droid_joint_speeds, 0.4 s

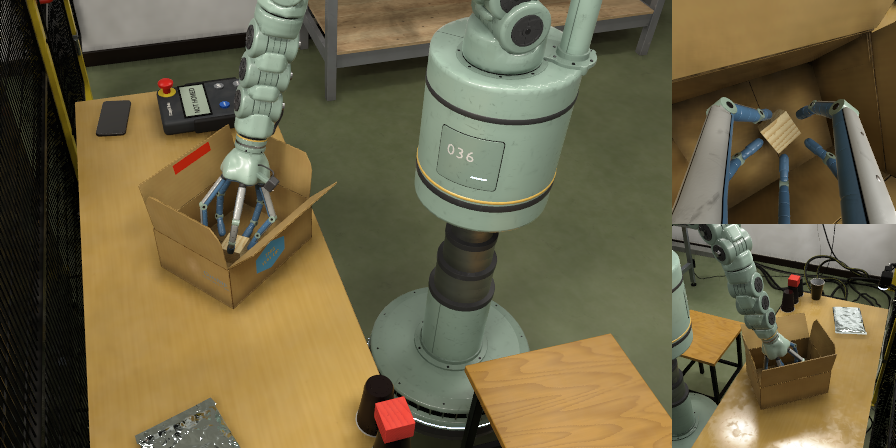R joints 47 24 10 23 69 5 -55, 406 -378 44, 37 -3 -93, 17 -98 10, 65, tips 0 -39 192, 37 -12 191, 23 31 191, -23 32 191, -38 -12 191. Torso joints 256. Camera 1236 297 1042, -66 -35 -67, -48 88 2

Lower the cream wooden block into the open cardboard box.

[0.30, -0.16, -0.28, 0.09, -0.08, 0.03, 0.39, 0.64, 0.000, 0.000, 0.000, 0.000, 0.000, 0.000, 0.000, 0.000, 0.000, 0.000, 0.000, 0.000, 0.000, 0.000, 0.000, 0.004]
